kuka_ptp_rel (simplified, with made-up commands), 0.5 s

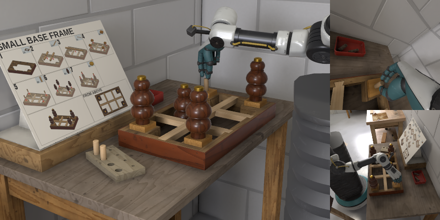R joints 8 50 84 18 -73 59, 431 -620 125, 0 0 -100, 50 -86 0, 16, tips 15 32 123, 24 63 125, 6 63 125, -10 40 65, -22 39 60. Torso joints 404. Base. Camera 178 949 566, 23 -91 -34, -97 -24 -1

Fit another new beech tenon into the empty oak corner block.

PTP_REL {A1 -0.17, A2 0.59, A3 0.50, A4 0.54, A5 -0.35, A6 0.21}
GRIP(0.1)
SET_thumb({thumb_x 0.1, thumb_y 5.6, thumb_z 0.8})
SET_index({index_x 0.1, index_y -7.6, index_z 0.2})
SET_middle({middle_x 0.0, middle_y -7.1, middle_z 0.3})
